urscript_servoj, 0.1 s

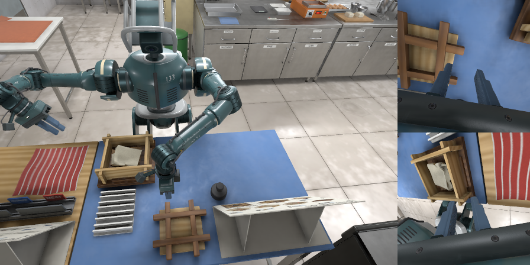R joints 102 99 -77 112 -51 103 -155, 290 -381 239, 0 52 -85, -1 -85 -52, 26. L joints 109 9 -114 70 115 -78 -35, 528 27 121, -1 1 -100, -100 1 1, 40. Torso joints 320. Base. Camera 939 57 862, -68 12 -72, 13 99 4
servoj([1.7815, 1.7298, -1.3449, 1.9546, -0.8871, 1.7972, -2.7076]) # right
rq_move(195) # right
servoj([1.8976, 0.1491, -1.9931, 1.2302, 2.0111, -1.3582, -0.6153]) # left
rq_move(163) # left
set_torso([0.320])
set_base([0.000, 0.000, 0.0000])

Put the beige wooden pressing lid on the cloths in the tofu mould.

servoj([1.7803, 1.7312, -1.3466, 1.9556, -0.8881, 1.7954, -2.7097]) # right
servoj([1.8513, 0.1748, -2.0137, 1.1145, 1.9971, -1.3657, -0.7441]) # left
set_base([0.000, 0.000, 0.0001])
